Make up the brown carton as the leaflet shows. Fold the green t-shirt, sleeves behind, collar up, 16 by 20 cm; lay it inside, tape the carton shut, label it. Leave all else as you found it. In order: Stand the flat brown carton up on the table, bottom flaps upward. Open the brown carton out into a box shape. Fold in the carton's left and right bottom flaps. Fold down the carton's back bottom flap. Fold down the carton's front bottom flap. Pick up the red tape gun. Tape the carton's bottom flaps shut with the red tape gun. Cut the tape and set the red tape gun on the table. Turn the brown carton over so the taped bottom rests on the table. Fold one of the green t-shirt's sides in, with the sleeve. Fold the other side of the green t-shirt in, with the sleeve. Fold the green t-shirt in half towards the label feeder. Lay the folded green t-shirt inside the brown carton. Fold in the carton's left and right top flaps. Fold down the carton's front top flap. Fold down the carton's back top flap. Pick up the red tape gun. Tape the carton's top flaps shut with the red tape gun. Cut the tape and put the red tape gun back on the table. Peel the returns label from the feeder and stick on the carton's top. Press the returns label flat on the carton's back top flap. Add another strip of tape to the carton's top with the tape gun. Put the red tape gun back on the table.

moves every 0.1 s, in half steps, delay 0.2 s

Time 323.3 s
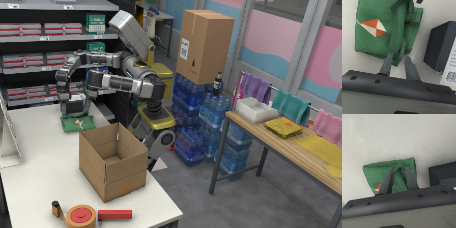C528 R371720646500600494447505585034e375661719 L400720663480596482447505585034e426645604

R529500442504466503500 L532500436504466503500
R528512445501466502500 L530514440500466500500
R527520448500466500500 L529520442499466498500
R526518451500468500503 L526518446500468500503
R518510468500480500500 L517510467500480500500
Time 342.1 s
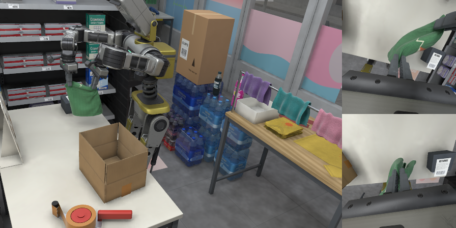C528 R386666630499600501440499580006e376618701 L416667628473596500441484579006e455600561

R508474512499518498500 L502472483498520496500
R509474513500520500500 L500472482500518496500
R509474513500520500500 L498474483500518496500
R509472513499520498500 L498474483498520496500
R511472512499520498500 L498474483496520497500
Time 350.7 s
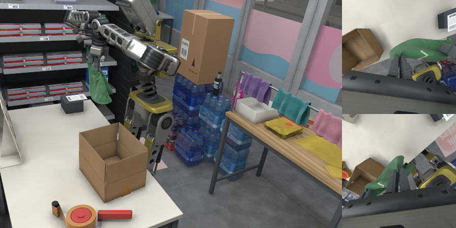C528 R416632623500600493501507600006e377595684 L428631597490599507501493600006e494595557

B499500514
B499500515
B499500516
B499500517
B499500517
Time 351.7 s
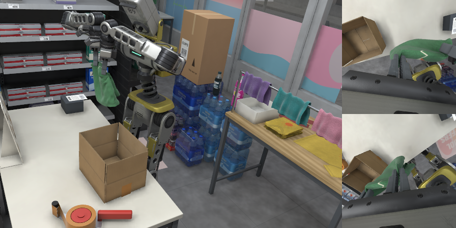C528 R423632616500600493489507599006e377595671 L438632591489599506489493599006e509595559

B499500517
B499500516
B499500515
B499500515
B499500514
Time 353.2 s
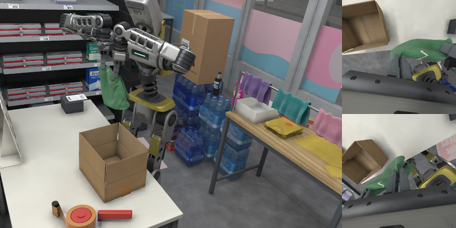C528 R433632608501600494475507597006e379595657 L451632586489599504475493597006e525595564

hold
R500500500500500500500 L500500500500500500500
hold
hold
hold
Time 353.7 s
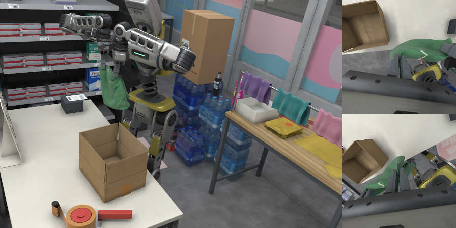C528 R433631608501600493476507597006e379595657 L452631586489599505476492597006e525595564

hold
hold
hold
hold
hold
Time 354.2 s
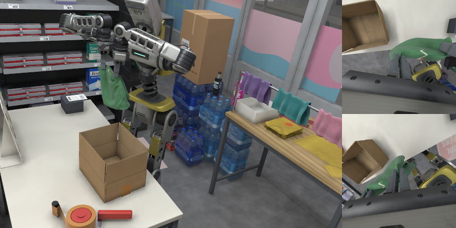C528 R433631608501600493476507597006e379595657 L452631586489599505476492597006e525595564

hold
R500500500500500500500 L500500500500500500500
hold
hold
hold
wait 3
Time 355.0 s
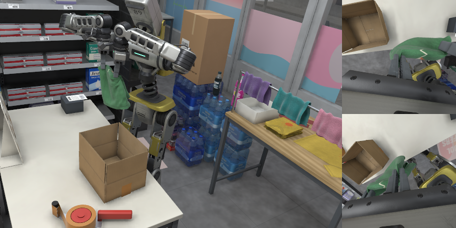C528 R433631608501600493476507597006e379594658 L452631586489599506477492597006e525595564

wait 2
B499500500
B491500500
B476500500
B461500500
B451500500
B449500500
B455500500
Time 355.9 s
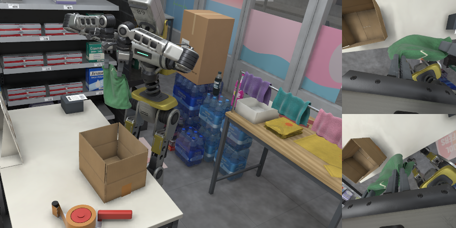C528 R440631618501600493476507597006e388595670 L458631596489599506477492597006e534595576

B467500499
B483500499
B496500503
B502500511
B502500521
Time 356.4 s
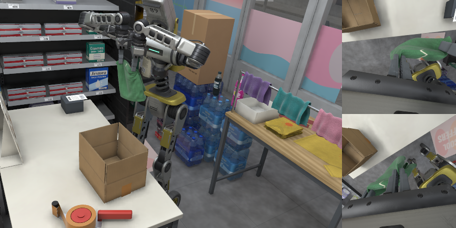C528 R451631634501600492476508597006e397594682 L469631612488599505477492597006e543595589

B500500532
B500500541
R503500501 B500500550
B500500558
R502500499500498500490 L503500496 B499500564
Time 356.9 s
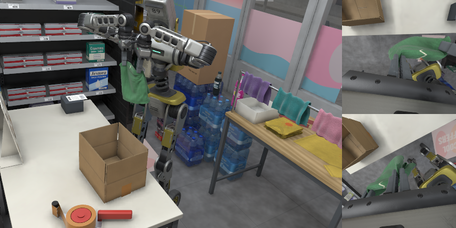C528 R458631627502600493465507594006e400594668 L479631607488599504466492594006e557595594

B499500569
L502500499 B500500574
B500500577
B500500578
B500500578
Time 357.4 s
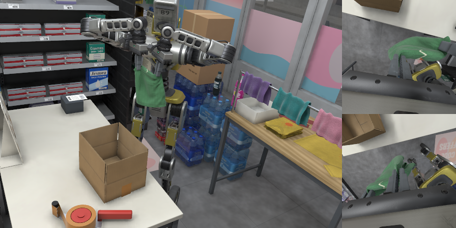C528 R479631617504600493442508581006e412594640 L504631603487599501443492582006e583595612

B500500576
B500500573
B500500569
B500500563
R499500503 B500500556
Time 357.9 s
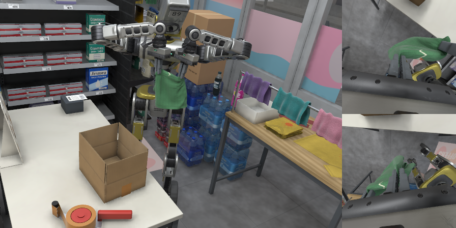C528 R504631612506600495421508561005e433594616 L532631607487599497422492562006e605595638

B500500549
B500500540
R498500501 B500500530
L499500498 B500500519
B500500509
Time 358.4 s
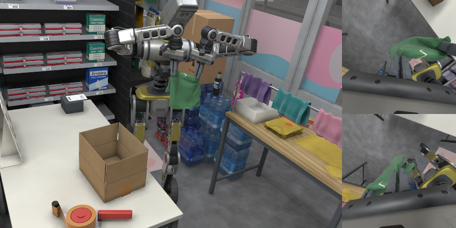C528 R521631614507600496411508545005e449594605 L550631614488599495411492546006e615595656

B504500502
L499500498 B513500500
R499502498 L500502496 B525500500
B537500500
R500502496 B547500500
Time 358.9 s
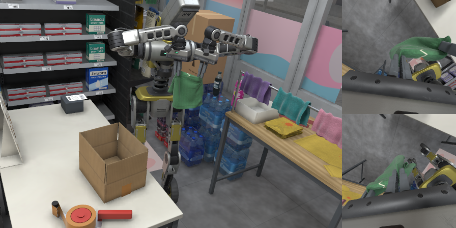C528 R524631611507600496410508543005e452594598 L552631612489599494410492543006e617595652

B554500500
B559500500
B563500500
B564500500
B563500500
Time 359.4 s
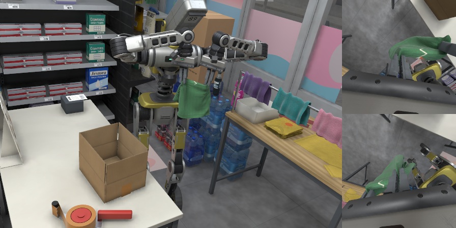C528 R532631583507600496410508543005e460595569 L560631584489599494410492543006e625595623

B560500500
B554500500
B546500500
B537500500
B527500500
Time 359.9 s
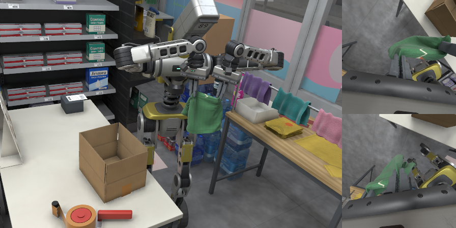C528 R541632551507600496410508543005e469595539 L569632552488599495410492543006e634595593

B515500500
B504500499
B499500493
B499500483
B500500471
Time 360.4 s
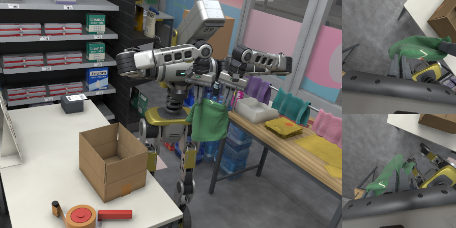C528 R543632542507600496410508543005e470595532 L572631542488599495410492544006e635595585

L500502496 B501500461
R496500502 B501500453
R496500502501500502500 B501500445
L499500498 B500500438
B500500432
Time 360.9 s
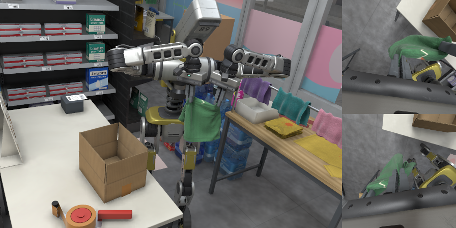C528 R531631541506600495417508555005e456595542 L559631537488599496417492556006e627595568

B500500428
B500500424
B500500422
B500500422
B500500423
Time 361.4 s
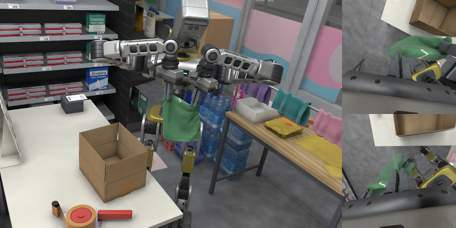C528 R507632543504600494435507576005e435595565 L533631532487599500435492576006e606595542

R499500503500500500500 B500500425
B500500429
B500500434
L501500497498500501490 B500500440
B500500448
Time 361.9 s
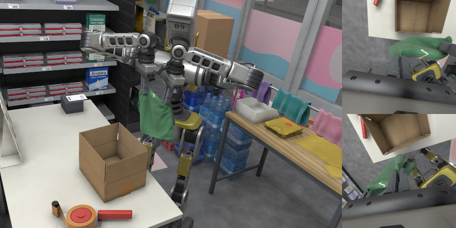C528 R483632552503600493459508591005e421595594 L506631534488599503460492591006e579595524

L502500499 B500500456
R502500499 B500500465
B500500475
B500500486
R503500501 L503500496500498500500
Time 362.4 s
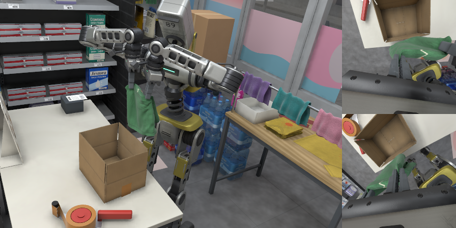C528 R471632561501600493476508597005e417595611 L490631539488599505476492597005e562595517

hold
hold
hold
hold
R500500500 L500500500500500500500
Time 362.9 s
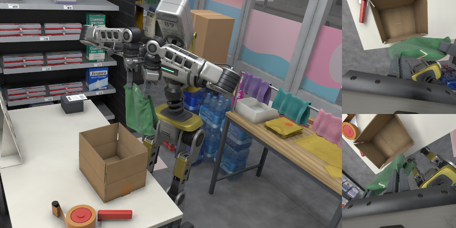C528 R470632561501600493477507597005e417595611 L489631539488599506477492597005e562595516

hold
hold
hold
hold
hold
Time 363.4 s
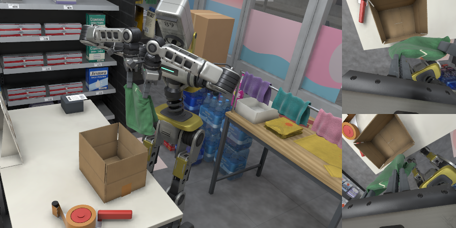C528 R470632561501600493477507597005e417595611 L489631540488599506478491597005e562595516

hold
hold
R487502493 L486502489497502499500
R474502484501500502500 L472504481494506496500
R465504480 L464506478494508496500
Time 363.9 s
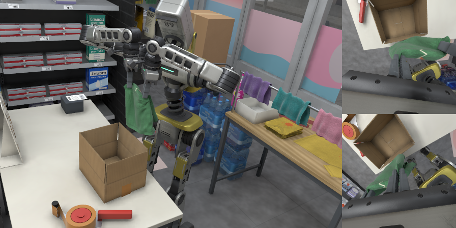C528 R470632561501600493477507597005e417595611 L488631539488599506478491597005e561595516

R467504479499502503500 L466504477494508496500
R469504480 L468504476494508496500
R468504481501500502500 L468504478494508496500
R465506480503500501500 L467506479498506496500
R465508480504500498500 L467508479500506496500
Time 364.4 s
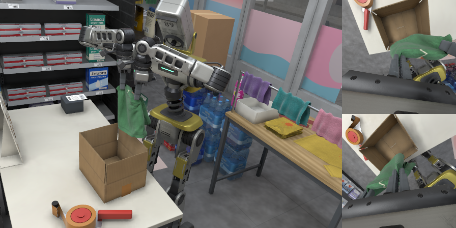C528 R462632555500600492477507597005e416597612 L479632533492600502485497599005e551595518

R467510479 L467510479500506496500
R467510479504500498500 L467510479501506497500
R466510477504500495500 L468510478501506497500
R468512478 L468512478501506497500
R477524487502500499500 L478524484501506497500
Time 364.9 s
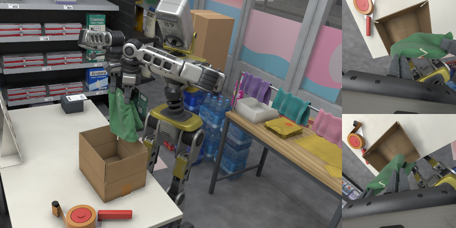C528 R453635549502600495477505597005e415600611 L470635528496600503491497599005e541597520

R488536495 L490536494
R495542496 L495542496498502501500
R495544496 L495544496e504514494
R496548497 L498546496500502500500
R498552501 L500552500
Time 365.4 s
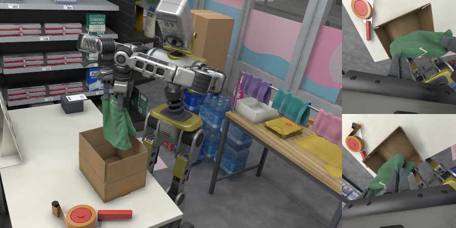C528 R449643546503600496477504597005e414605610 L466643524497600503494497600005e538602519

R501552502 L500554500
R501552502 L500554500
R500554500 L500552500500502500500
R500554500 L500554500
R498554501e496518502 L501554497
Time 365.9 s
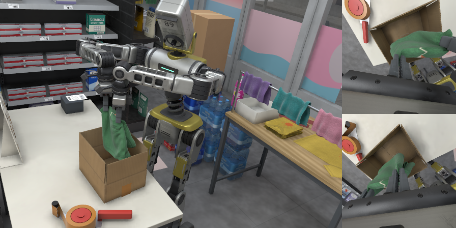C528 R448658546503600496477504597005e412612611 L465658524497600504495496600005e539609517

R500554500503502501500 L502554499
R500552500 L500554500497502499500
R501554502500500500500 L500554500
R505554504 L505554504500504500500
R509556509 L511554508500504500500
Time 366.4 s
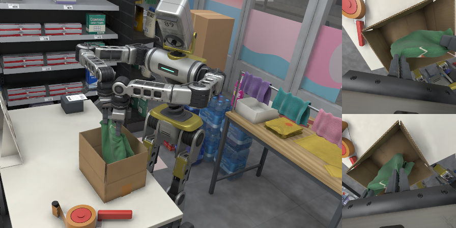C528 R448673546502600497478503597005e411619610 L466673524498600503496497600005e538616516

R512554510 L513554507498504501500
R511550508 L511552508500504500500e505520497
R507532505 L507532505e502508499
L503510501
hold
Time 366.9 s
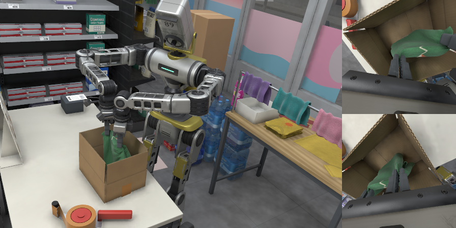C528 R451687548502600497477503597005e411625610 L468687526498600503500497600005e540622515

hold
R498500501
hold
hold
L499498498
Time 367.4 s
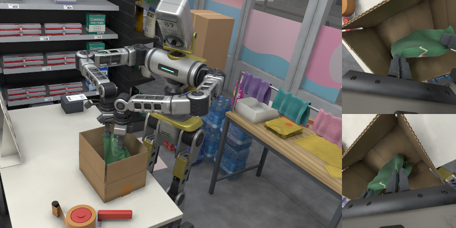C528 R451688548502600497477504597005e411625611 L468688526498600503499497600005e540621515

hold
hold
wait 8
R510508506 L509508504
R517516511 L517516511
R521520514 L523520513
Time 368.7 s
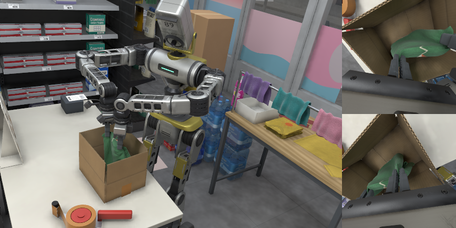C528 R451688548502600497477504597005e411626611 L468687526498600503500497600005e540622515

R521518514 L520520512498500501500
R521518514 L520520512
R517520511 L517520511500498500500
R505524504503502501500 L505524502
R493528495 L492528493499500498500
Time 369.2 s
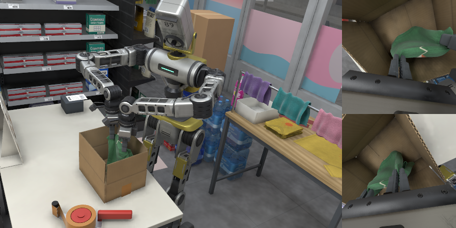C528 R456693552502600497477504597005e411628610 L474693530497600502499498600005e545624514

R486530489 L486530489
R483530489 L485530488
R483526489501500502500 L485526488
R482524487 L484524486498498501500
R482522487 L482524487497496499500
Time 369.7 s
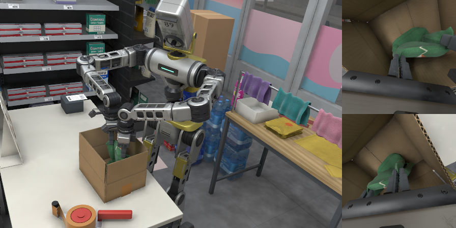C528 R454701550502600498478502598005e413632609 L471701528498600502499498600005e541628515

R482522487 L481522485
R482522487 L481522485500498500500
R482522487501500502500 L484522486498496501500
R483524489498500505500 L484524486496498505500
R484526490495500507500 L485526488494500505500
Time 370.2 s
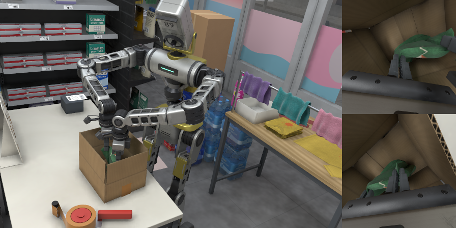C528 R449707546501600498478502597005e414635608 L466707524499600502496498600005e536632518

R483526489496500509500 L485526488493500508500
R485526488496500509500 L485526488491500509500
R486526489494500510500 L485528488493500508500
R486524489493502508500 L486526489493500508500
R490516494 L491514491
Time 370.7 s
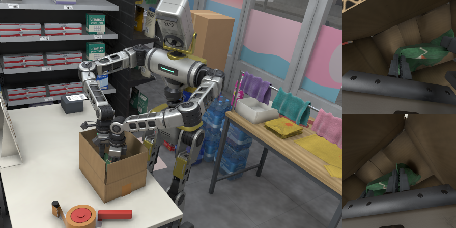C528 R445714543494600494477504597005e416638606 L462714521492600495495504600005e534636519

R497506499499500503500
hold
hold
hold
hold
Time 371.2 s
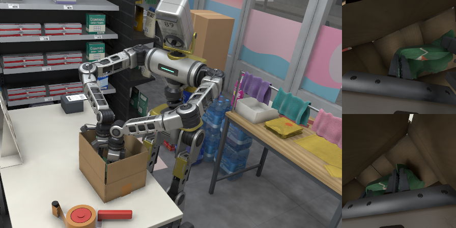C528 R443717542490599492477506597005e416639606 L460717519489599493495506600005e534637520

R494506496497500504500 L495508496495500503500
R489512492495500507500 L489514492492502506500
R488516490494500510500 L489518492491502509500
R486516491494502510500 L488516490491502509500
R487516493494500510500 L488516490491502509500
R489516492494500510500 L488516490491502509500
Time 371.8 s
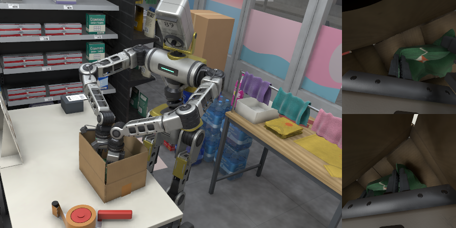C528 R441720540485598488477508597005e417640605 L458720518484598488495511599005e534639520

R489518492492500511500 L488518490491502509500
R489518492492500511500 L490518489489504510500
R489518492492500511500 L491518491489506510500
R489518492492502511500 L489518492489506510500
R490516494493502508500 L492516493492506506500
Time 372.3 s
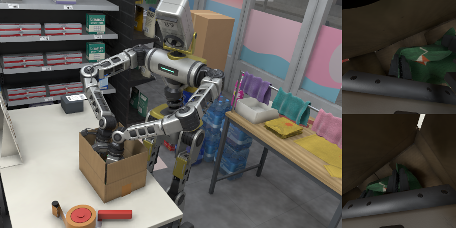C528 R438724537476595481476513596005e419642604 L455725515475595480497519598005e534642521

R494514496494502505500 L494514496493506504500
R496514497494502505500 L494512496493504504500
R496514497496502505500 L495512496494504505500
R496508497 L497508495
hold
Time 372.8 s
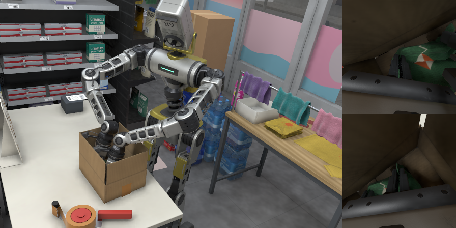C528 R436729536469592476476517596005e420645604 L453729514469592475501526597005e533644522

hold
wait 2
L500500500
R505502504502500499500 L505500504501498497500
R509502509503500496500 L511500508504496495500
R512500510504498494500 L514502509506496495500
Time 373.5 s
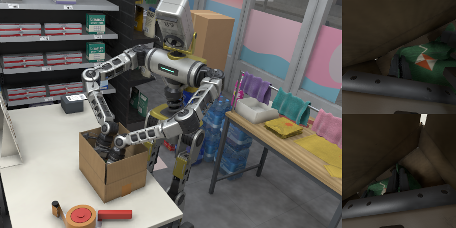C528 R436729536468592476476517596005e420645604 L453729514468591475501527596005e534644522

R514500511505498493500 L514502509506496495500
R514502511506498495500 L514500509506496495500
R512502510506500495500 L511500508504496495500
R507500505 L506500504
L503500501
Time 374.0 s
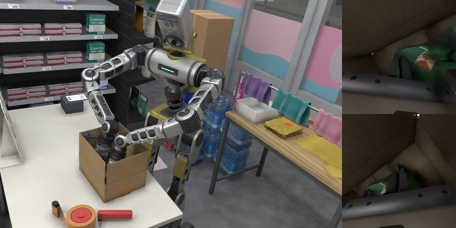C528 R439729539473594479476514596005e419645604 L457729517473594479498521598005e535644521

hold
hold
hold
R500502500500500500510 L500500500500498500510
R500502500500500500509
hold
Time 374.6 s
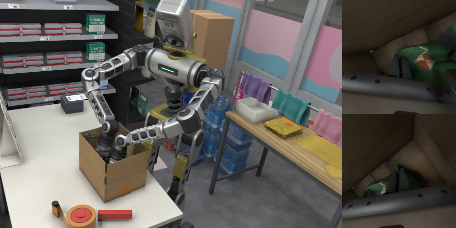C528 R440729539474595480476514596012e419645604 L457729517474594479497521598015e535644521

L498500501500502500497
hold
L500500500
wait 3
L500500500500500500503
hold
hold
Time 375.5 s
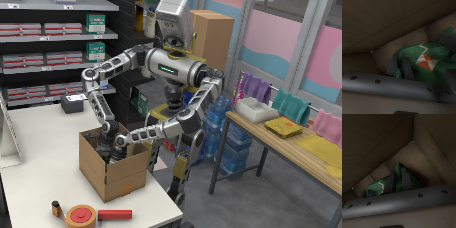C528 R440729539474595480476514596014e419645604 L457729517474594480498521598012e535644521

L500500500500500500497
hold
hold
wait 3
L500500500500500500503
hold
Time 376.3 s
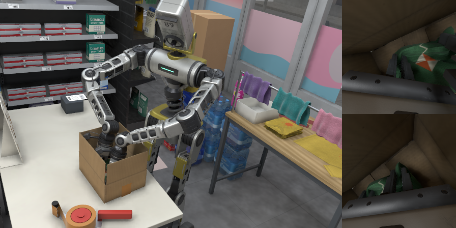C528 R440729539474595480476514596014e419645604 L457729517474594480498521598012e535644521

hold
L500500500500500500497
hold
hold
hold
